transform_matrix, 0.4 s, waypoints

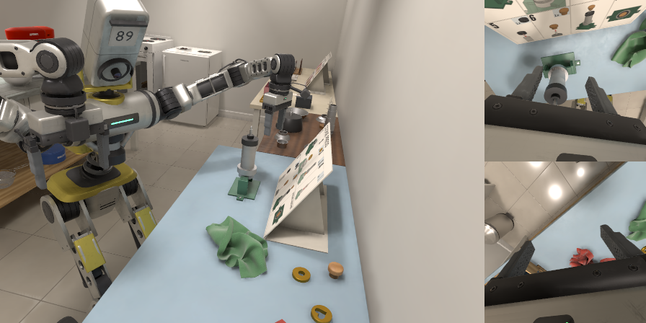R 375 -276 315, 0 0 -100, 0 100 0, 110. L 419 364 268, 0 0 -100, 5 -100 0, 72. Base. Camera 955 -539 633, -53 73 -43, 78 62 9
right matrix: -1.000 0.001 0.001 0.375 0.001 1.000 -0.001 -0.276 -0.001 -0.001 -1.000 0.315; gripper: 0.110
left matrix: 0.999 0.054 0.002 0.419 0.054 -0.999 -0.003 0.364 0.002 0.003 -1.000 0.268; gripper: 0.072
base: 0.000 0.000 0.000

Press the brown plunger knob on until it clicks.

right matrix: -1.000 0.001 0.001 0.375 0.001 1.000 0.000 -0.277 -0.001 0.000 -1.000 0.315
left matrix: 0.999 0.052 0.004 0.419 0.052 -0.999 -0.003 0.363 0.003 0.003 -1.000 0.268
base: 0.000 0.000 0.028
